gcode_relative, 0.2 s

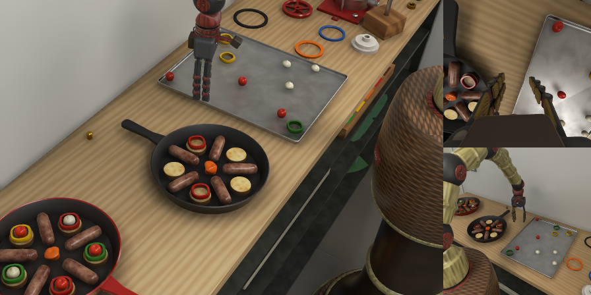R 662 -210 94, -1 1 -100, -15 -99 -1, 59. Base. Camera 621 1237 1226, -1 -73 -68, -100 -5 7

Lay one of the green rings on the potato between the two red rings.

G91 G1 X2.8 Y-49.1 Z0.0 A0.2 B0.0 C0.3 S59.0
